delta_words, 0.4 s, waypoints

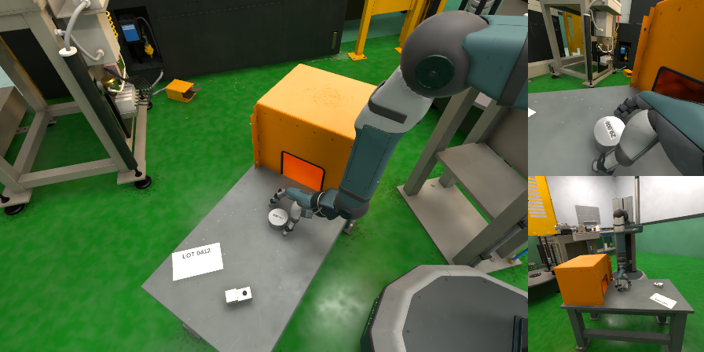R 18 702 442, -54 82 -17, -30 0 95, 85, tips 15 -2 124, 21 94 126, 5 101 124. Camera 722, -3 76 65, 100 4 0

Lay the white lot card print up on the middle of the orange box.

R up 5 near 1 tipaway 0 close 1t500500500i500500500m498499501
